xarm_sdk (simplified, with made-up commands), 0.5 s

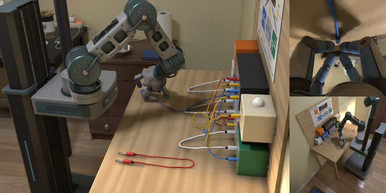R 268 207 819, -57 48 -67, -82 -23 53, 21, tips 0 -21 156, 18 0 155, 0 19 155, -19 0 155. Base. Camera 676 -1212 1551, -24 85 -47, 97 25 -5
arm.set_servo_cartesian([268.0, 207.3, 819.4, 141.9, 31.5, -96.5])
arm.set_gripper_position(111)
arm.move_thumb(0.0, -21.3, 156.1)
arm.move_index(18.3, 0.0, 155.1)
arm.move_middle(0.0, 18.7, 155.0)
arm.move_ring(-18.6, 0.0, 154.9)
base.move(0.0, 0.0, 0.0)

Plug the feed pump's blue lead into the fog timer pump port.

arm.set_servo_cartesian([267.7, 207.7, 800.4, 142.0, 31.6, -96.4])
arm.set_gripper_position(90)
arm.move_thumb(0.0, -17.9, 155.7)
arm.move_index(16.5, 0.0, 155.3)
arm.move_middle(0.0, 16.9, 155.4)
arm.move_ring(-16.8, 0.0, 155.3)
